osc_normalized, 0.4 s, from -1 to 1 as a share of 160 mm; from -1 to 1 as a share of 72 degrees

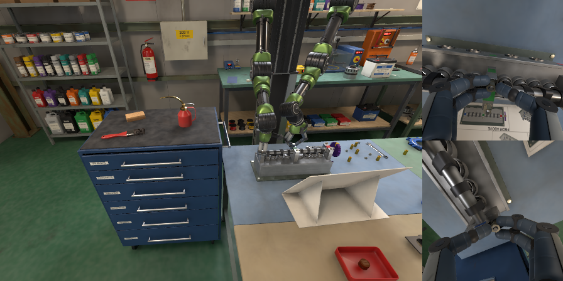R 534 -267 153, -1 1 -100, 93 -38 -1, 5, tips 0 -10 128, 12 14 130, -12 11 131. L 488 -80 153, 0 1 -100, -4 100 1, 6, tips 0 13 130, 12 -12 131, -12 -9 131. Base. Camera 1371 -577 802, -83 4 -56, 6 100 -2

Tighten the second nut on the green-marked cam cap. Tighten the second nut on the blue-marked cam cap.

[0.010, 0.012, 0.006, -0.002, 0.000, -0.636, 1.00, 0.000, 0.005, 0.002, 0.000, -0.007, -0.004, 0.000, -0.010, -0.004, 0.020, 0.000, 0.007, -0.002, 0.006, -0.603, 1.00, 0.000, -0.060, -0.035, 0.000, 0.051, -0.023, 0.000, 0.018, -0.024, 0.000, 0.000, 0.000]
